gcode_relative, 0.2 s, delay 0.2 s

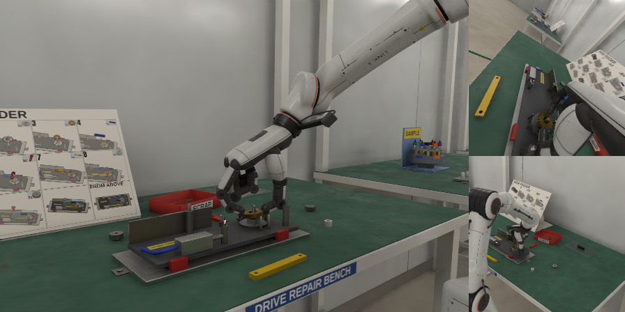R 429 435 45, -1 2 -100, 8 100 2, 20, tips 24 37 155, 25 94 156, 9 64 89, -14 61 79, -31 60 72. Camera -282 726 259, 94 -33 -12, -33 -94 0

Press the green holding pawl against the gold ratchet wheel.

G91 G1 X0.0 Y0.0 Z0.0 A0.0 B0.0 C0.0 S25.3
M100 (thumb) -1.0 -3.1 0.0
M100 (index) -1.0 3.4 0.1
